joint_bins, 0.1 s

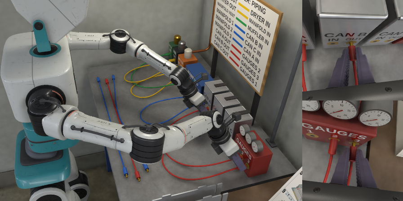R joints 92 42 -111 75 -113 54 -136, 675 -336 905, 50 -15 -85, 0 -98 17, 14. L joints 85 -1 -104 52 76 -45 69, 674 -83 904, 50 -29 -82, 0 -94 34, 15. Torso joints 392. Base. Camera 137 -1004 1815, 22 76 -61, 96 -28 0

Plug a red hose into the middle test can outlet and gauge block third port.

127 125 129 122 131 127 124 0 126 125 130 119 131 128 120 1 128 128 128 128
